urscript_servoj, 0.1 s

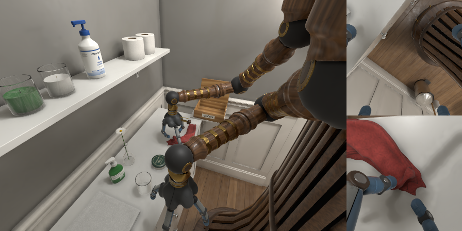R joints 66 42 -103 100 40 -89 -4, 569 -248 47, 0 0 -100, 71 70 0, 42, tips 0 -31 179, 146 0 157, 0 31 179, -144 0 159. L joints -91 59 134 139 -38 -90 29, 329 217 144, 0 0 -100, 0 -100 0, 195, tips 0 110 179, 110 0 179, 0 -110 179, -110 0 179. Torso joints 602. Base. Camera 212 499 789, 35 -74 -58, -91 -42 -1
servoj([1.1531, 0.7297, -1.8007, 1.7422, 0.7014, -1.5506, -0.0757]) # right
rq_move(200) # right
set_thumb([0.000, -0.031, 0.179]) # right
set_index([0.146, 0.000, 0.157]) # right
set_middle([0.000, 0.031, 0.179]) # right
set_ring([-0.144, 0.000, 0.159]) # right
servoj([-1.5953, 1.0290, 2.3347, 2.4325, -0.6666, -1.5758, 0.5139]) # left
rq_move(0) # left
set_thumb([0.000, 0.110, 0.179]) # left
set_index([0.110, 0.000, 0.179]) # left
set_middle([0.000, -0.110, 0.179]) # left
set_ring([-0.110, 0.000, 0.179]) # left
set_torso([0.602])
set_base([0.000, 0.000, 0.0000])

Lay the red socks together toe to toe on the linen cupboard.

servoj([1.1295, 0.7401, -1.7691, 1.7335, 0.7183, -1.5632, -0.0810]) # right
set_index([0.146, 0.000, 0.158]) # right
set_middle([0.000, 0.030, 0.179]) # right
set_ring([-0.146, 0.000, 0.158]) # right
set_base([0.000, 0.000, 0.0001])
